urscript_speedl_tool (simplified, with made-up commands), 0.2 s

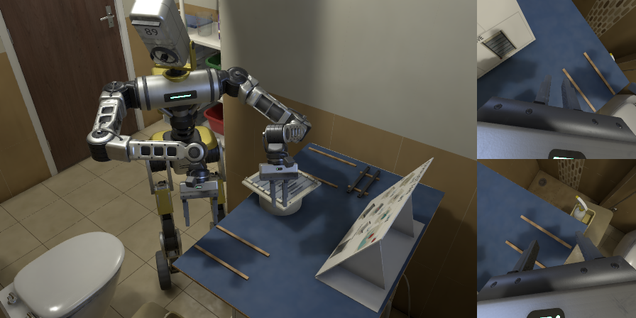R -121 827 843, 5 87 -49, -99 0 -10, 72. L 112 797 886, 3 87 -50, -100 0 -5, 22. Base. Camera 1810, -1 58 81, 100 1 0

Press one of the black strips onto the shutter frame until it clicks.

right: speedl(in_tool([0.000, 0.000, 0.000, 0.00, 0.00, 0.00]), a=5)
right: rq_move(88)
left: speedl(in_tool([-0.002, -0.005, -0.002, 0.00, 0.00, 0.00]), a=5)
left: rq_move(204)
set_base([0.000, 0.000, -0.17])
